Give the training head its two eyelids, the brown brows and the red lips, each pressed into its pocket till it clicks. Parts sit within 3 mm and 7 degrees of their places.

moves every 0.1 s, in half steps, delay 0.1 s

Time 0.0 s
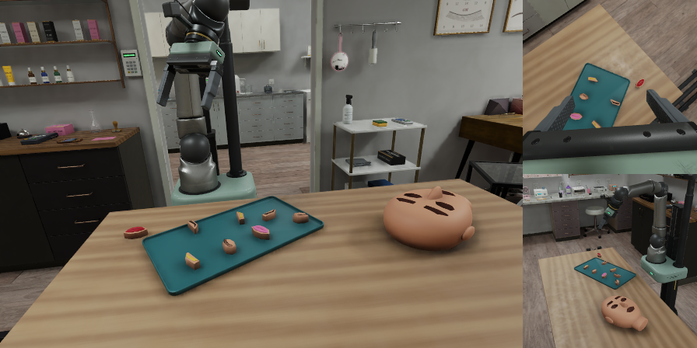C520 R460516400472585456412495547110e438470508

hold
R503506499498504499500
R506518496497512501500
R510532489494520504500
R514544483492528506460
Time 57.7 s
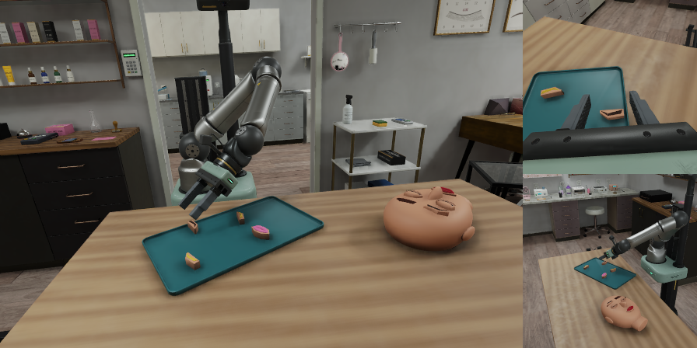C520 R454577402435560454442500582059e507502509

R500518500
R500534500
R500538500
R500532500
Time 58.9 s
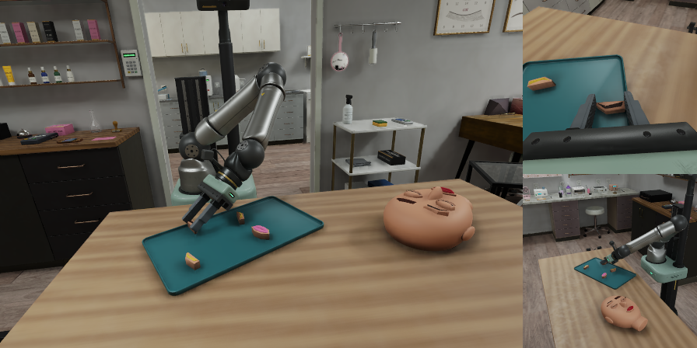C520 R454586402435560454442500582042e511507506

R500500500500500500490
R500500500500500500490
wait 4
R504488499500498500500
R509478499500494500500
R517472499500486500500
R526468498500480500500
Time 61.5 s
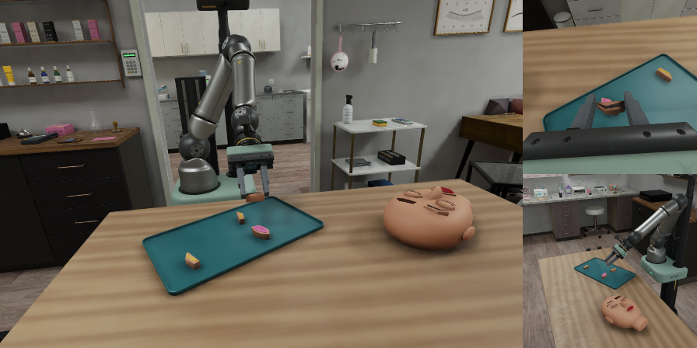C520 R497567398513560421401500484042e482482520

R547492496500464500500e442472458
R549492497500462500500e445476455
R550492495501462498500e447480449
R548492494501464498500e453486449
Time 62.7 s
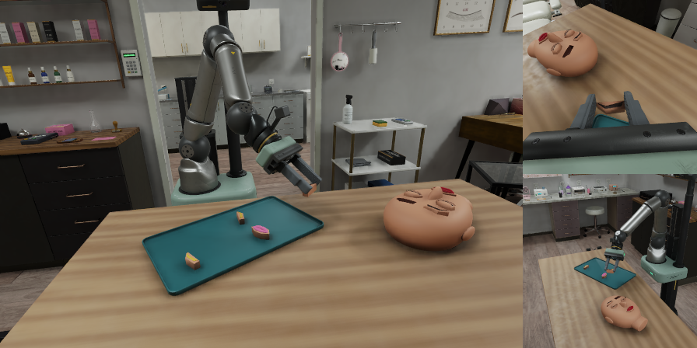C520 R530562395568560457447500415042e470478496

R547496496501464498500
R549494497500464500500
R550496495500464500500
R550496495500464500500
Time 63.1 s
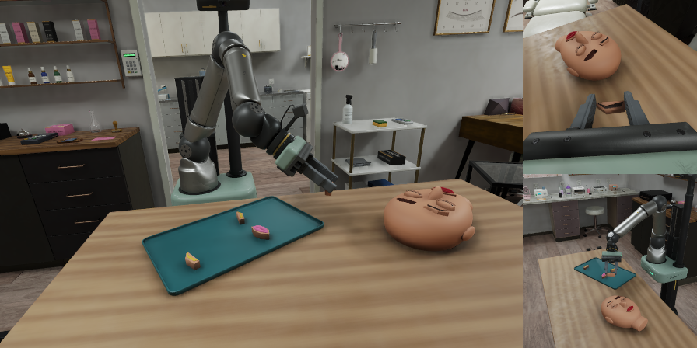C520 R542561394577560481476500403042e480486485

R547496496500464500500e536538455
R549496497501462498500e534542452
R550496495499462497500e529546448
R549496493499464497500
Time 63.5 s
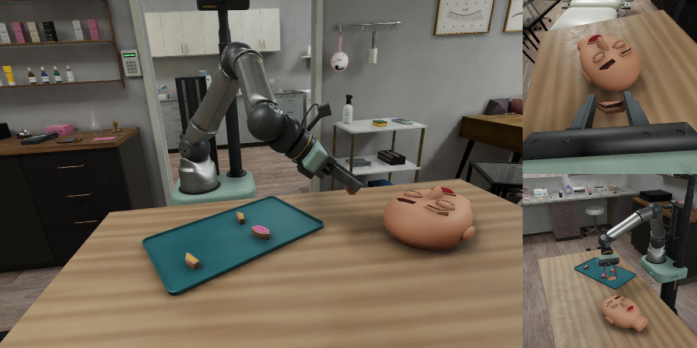C520 R551560393580560501501500400042e486492477

R550498495500464500500
R550498495500464500500
R550498495500464500500
R548498494501464498500
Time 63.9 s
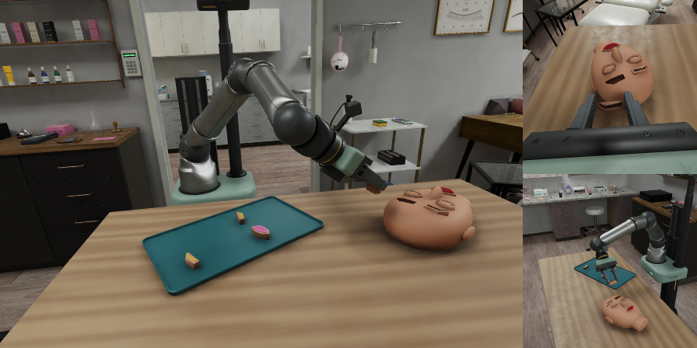C520 R563560392576560523529500404042e491504465

R548500494501466498500
R544502495501470498500
R534502498501476498500
R521502499499484497500
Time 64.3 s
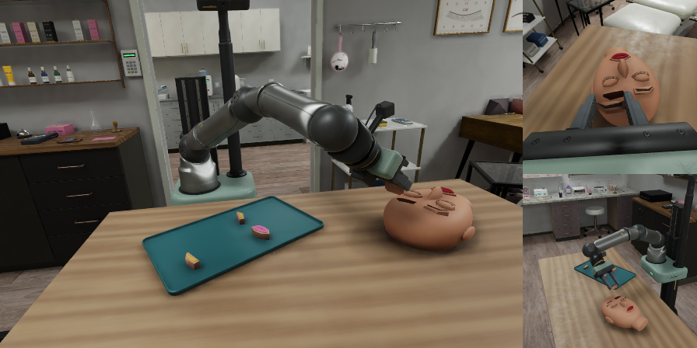C520 R572560391568560542552501414042e493522450

R511502499499492497500
hold
R500498500500500500500
hold
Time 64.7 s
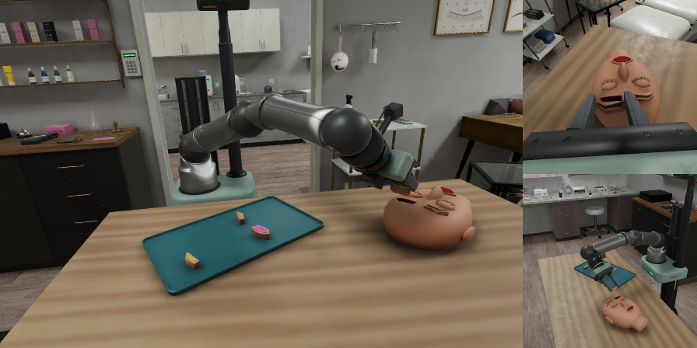C520 R574561391566560545556500417042e492531444

R504502501
R517508512
R531516521
R529524520
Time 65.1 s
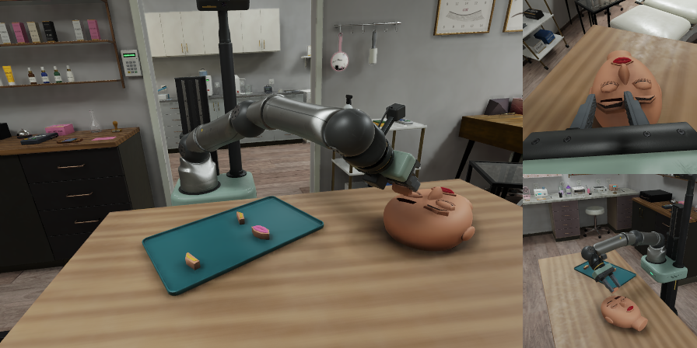C520 R577562393566560545556500417042e493531445

R521530513
R510524507
R503518503
R500514500
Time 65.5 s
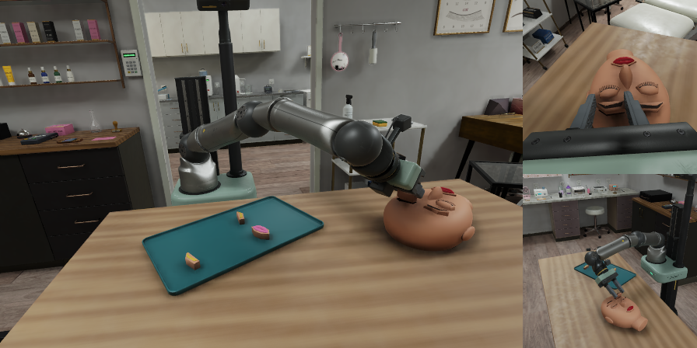C520 R581568395566560545556500417042e496532447

R500514500
hold
R500500500
hold
hold
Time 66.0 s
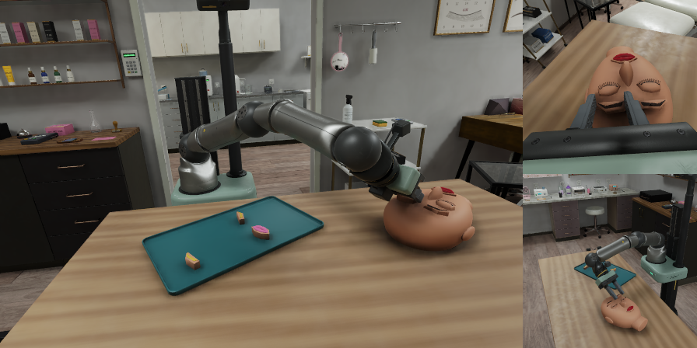C520 R581569395566560545556500417042e497532447

R500500500500500500510
R500500500500500500505
hold
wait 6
R500492500
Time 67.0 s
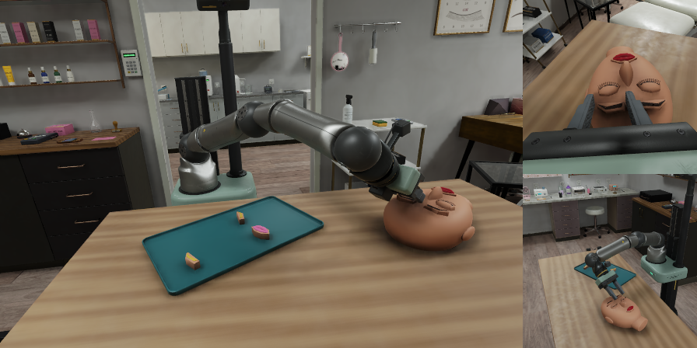C520 R581569395566560545556500417047e497532447

R498484499
R495484496
R492490493
hold
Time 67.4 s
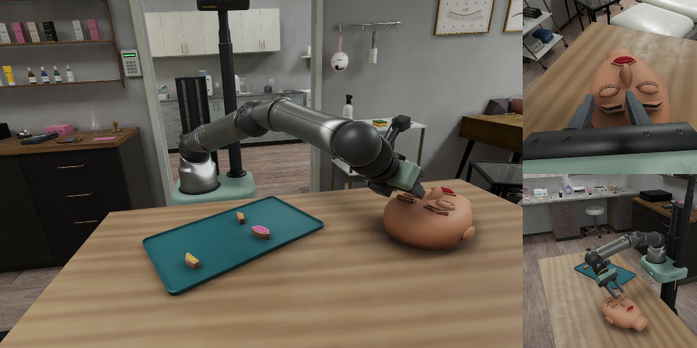C520 R580567395566560545556500417047e496531447

hold
R500500500500500500460
R500500500500500500460
R500500500500500500467
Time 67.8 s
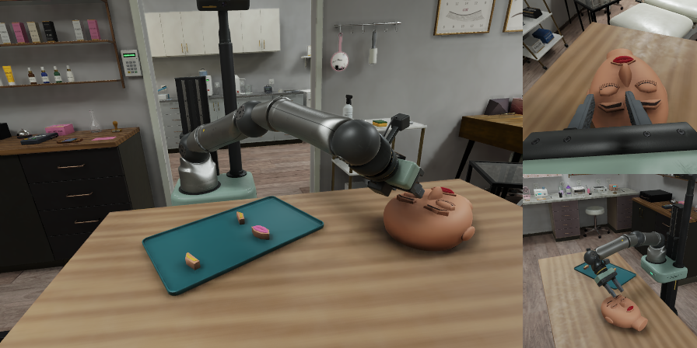C520 R579566395566560545556500417033e496532447

hold
R500502500
R500510500
R500520500
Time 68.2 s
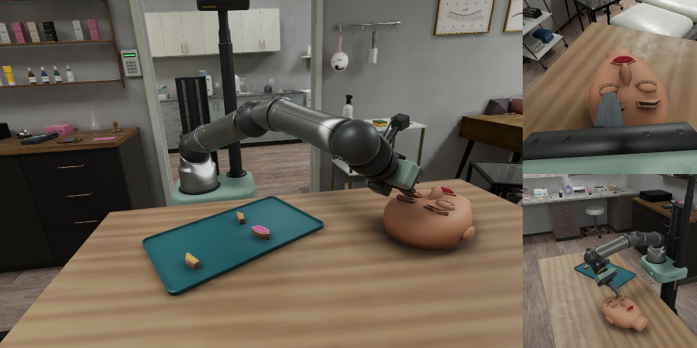C520 R579566395566560545556500417000e496532447

R500526500
R498530499
R501544498
R501552498
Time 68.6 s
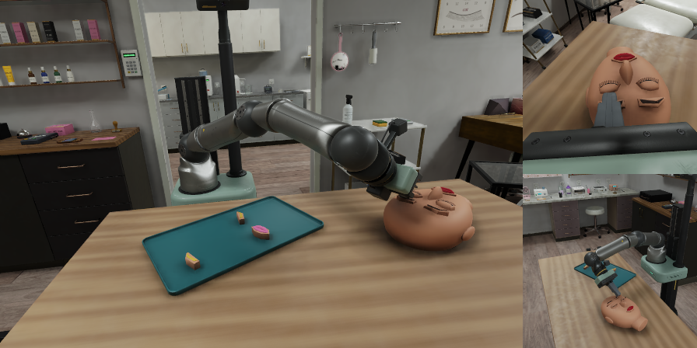C520 R579569395567558545557498418000e496531447

R501556496
hold
hold
hold
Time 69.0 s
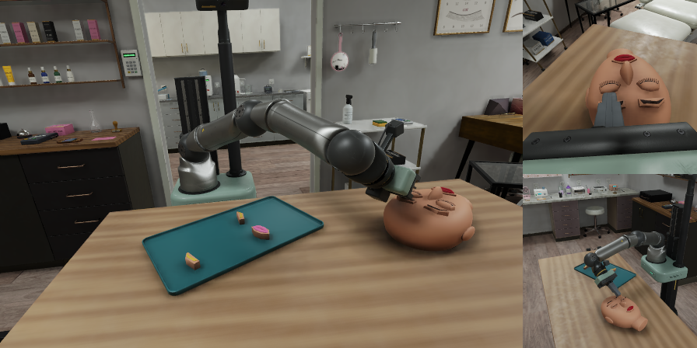C520 R579569395569556546557497418000e496531447

R501522496
R501490496
R501470498
R494452498497500503540
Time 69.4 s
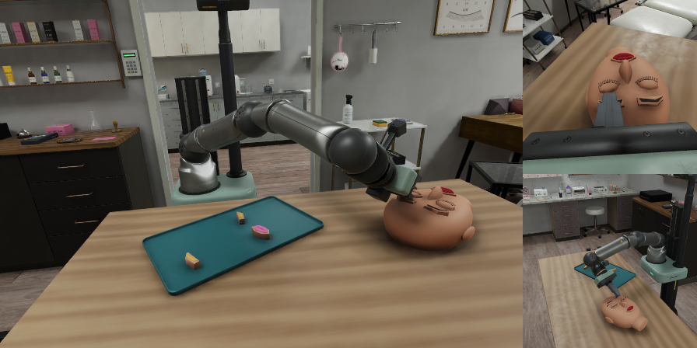C520 R579568394567558546556500417000e495532447

R476446484499500502540
R461442473500500500540
R452442466500500500540
R455446469500500500540
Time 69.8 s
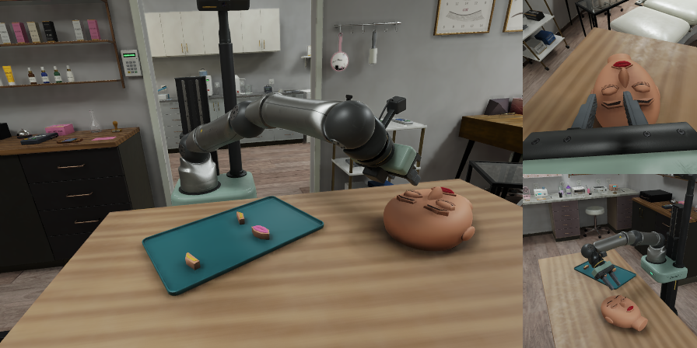C520 R574557391566560545556500417040e491531443

R463462478500500500540
R480482491500500500530
hold
hold
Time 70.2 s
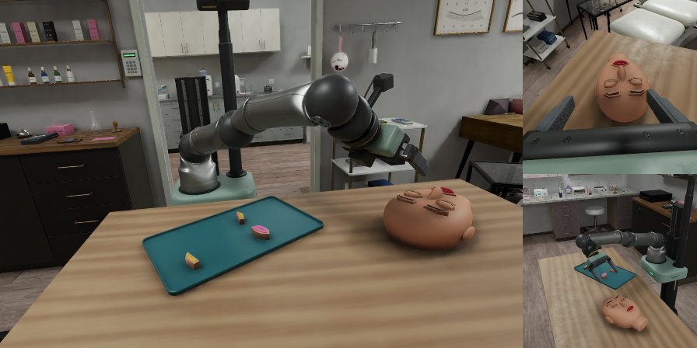C520 R567548386566560545556500417110e484536436

hold
hold
hold
hold
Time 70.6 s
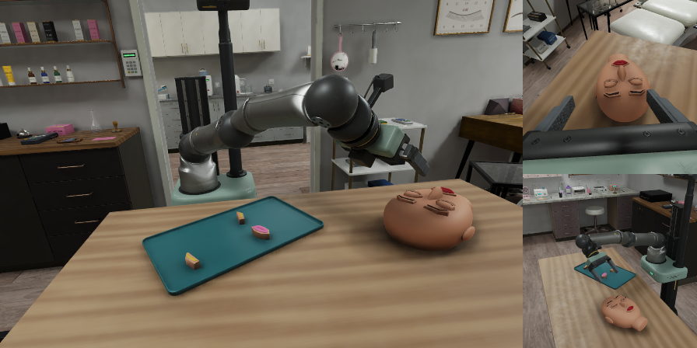C520 R567548386566560545556500417110e484536436

hold
hold
hold
